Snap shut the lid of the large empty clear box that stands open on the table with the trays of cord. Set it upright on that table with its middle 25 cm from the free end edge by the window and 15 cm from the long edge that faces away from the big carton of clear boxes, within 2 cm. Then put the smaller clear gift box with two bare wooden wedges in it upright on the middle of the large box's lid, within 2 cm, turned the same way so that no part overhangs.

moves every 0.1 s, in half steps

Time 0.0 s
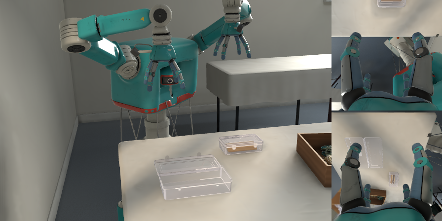C517 R497562527501600500558500581126t500427623i572500623m500572623r428500623e426522538 L564552600499600500441500419126t500573623i573500623m500427623r427500623e586517667

R498498500t500501500i499500500m500499500r501500500 L498498500
R502508502496500499500t500509500i491500500m500491500r509500500
R508524503488500498500t500512500i488500500m500488500r512500500
R514540502479500497500t500511500i489500500m500489500r511500500
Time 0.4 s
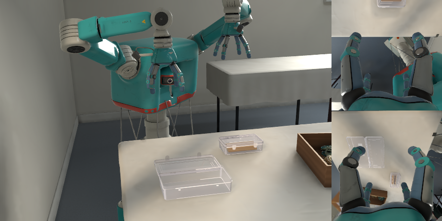C517 R499565527502600493559505581111t500437624i562500624m500562624r438500624e426523538 L564552600499600500441500419126t500573623i573500623m500427623r427500623e585517666

R517552504475500497500t500508499i490500499m500490499r510500499
R519556504473500495500t500506500i489500500m500489500r511500500
R521556503473500495500t500505500i489500500m500489500r511500500
R519558504473500495500t500505500i495500500m500495500r505500500
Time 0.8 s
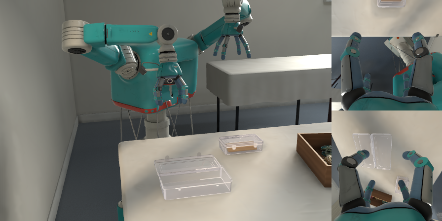C517 R503578527504596474559519578091t500445623i550500623m500550623r450500623e428524536 L564552600499600500441500419126t500573623i573500623m500427623r427500623e585517666

R519558504473500495500t500507500i496500500m500496500r504500500 L500496502
R517554504473500495500t500500501i494500500m500494500r506500500
R516550502473500495500t500513500i475500496m500475496r525500496e537494491
R512546502471500496500t500503500i499500500m500499500r501500500e541492491
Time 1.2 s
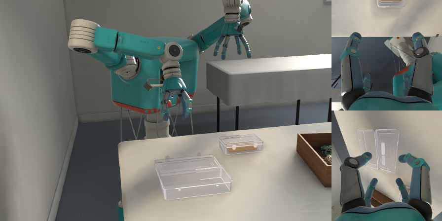C517 R507591527507589454560533573069t500454624i537500622m500537622r463500622e434523534 L564552600499600500441500419126t500573623i573500623m500427623r427500623e586517667

R510538503471500496500t500505499i497500500m500497500r503500500
R510542503473500495500t500497499i512500501m500512501r488500501
R510548503475500495500
R508552503475500495500t500498500
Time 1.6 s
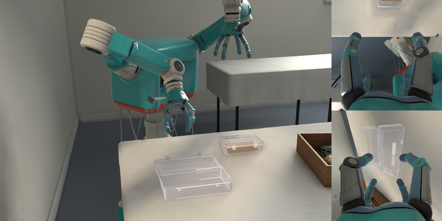C517 R510601527509578438561545565079t500453623i546500623m500546623r454500623e446524531 L564552600499600500441500419126t500573623i573500623m500427623r427500623e586517667

R506552501475500495500
R504546501475500495500
R500536502477500497500
R500522502486500498500
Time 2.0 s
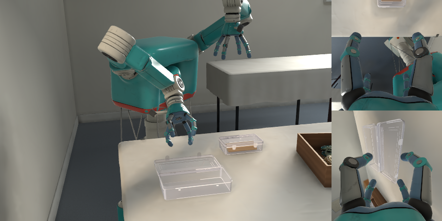C517 R511610527512566425563553557081t500452623i547500623m500547623r453500623e461530529 L564552600499600500441500419126t500573623i573500623m500427623r427500623e586517667

R498506502494500499500e522504501
R498498500
hold
hold
hold
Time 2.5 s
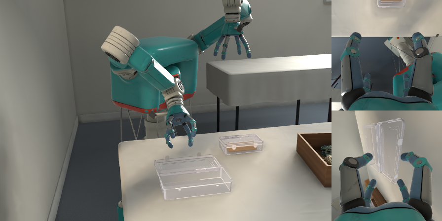C517 R511611527512564424563554556081t500452623i547500623m500547623r453500623e463530529 L564552600499600500441500419126t500573623i573500623m500427623r427500623e586517667

R498496502
R498494502
hold
R498496500
hold
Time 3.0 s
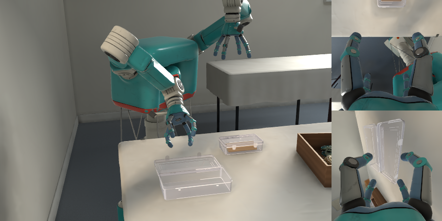C517 R511610527512564424563554556081t500452623i547500623m500547623r453500623e463530529 L564552600499600500441500419126t500573623i573500623m500427623r427500623e586517667

hold
R499516494
R500536488
R503552479 L498498500
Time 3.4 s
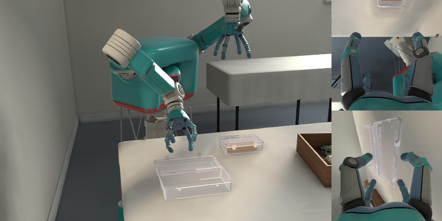C517 R511616525512565424563554556081t500452623i547500623m500547623r453500623e464533528 L564552600499600500441500419126t500573623i573500623m500427623r427500623e586517667

R504556471e502548488
R504540465e489540489
R503512459
R504476471
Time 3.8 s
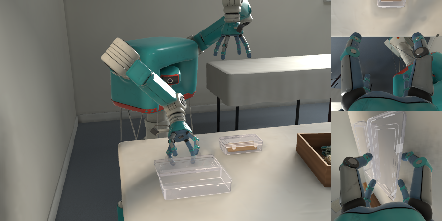C517 R513623517511564424563554556081t500452623i547500623m500547623r453500623e463539526 L564552600499600500441500419126t500573623i573500623m500427623r427500623e585516667

R502450486
R502428488
R503416477502500500500
R507418459510500501500
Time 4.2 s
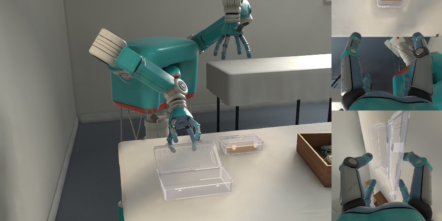C517 R513607512512566426563553557081t500452623i548500623m500547623r453500623e454532528 L564552600499600500441500419126t500573623i573500623m500427623r427500623e586517667

R508428438519500504500
R512446420527500505500
R513470410531500504500
R513498410533500504500e506496501
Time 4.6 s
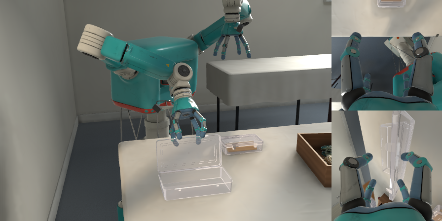C517 R516599495509580441562542567082t500452623i548500623m500548623r453500623e444528530 L564552600499600500441500419126t500573623i573500623m500427623r427500623e586517667

R511520414535500506500
R510534432535500506500
R506544449535500506500
R502546469535500506500
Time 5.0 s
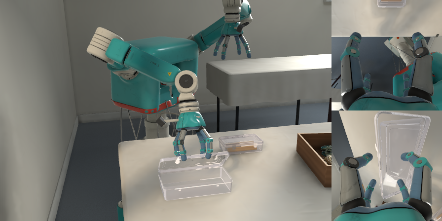C517 R518608482505593465560525576082t500452623i548500623m500548623r453500623e452531528 L564552600499600500441500419126t500573623i573500623m500427623r427500623e586517667

R500542484535500506500
R499534496535500506500
R498526502535500506500
R497518506533500504500
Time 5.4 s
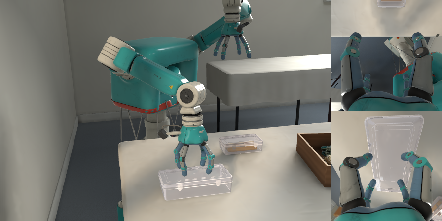C517 R518615482501600491559507580082t500452623i548500623m500548623r453500623e460538526 L564552600499600500441500419126t500573623i573500623m500427623r427500623e585517667

R497516506527500503500
R499516504514500502500
R498516502
hold
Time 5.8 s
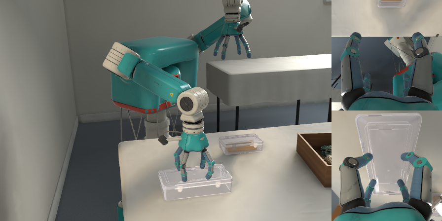C517 R518619482500600500559499580082t500452623i548500623m500548623r453500623e464542526 L564552600499600500441500419126t500573623i573500623m500427623r427500623e585517667

R498504502
hold
hold
R499494504
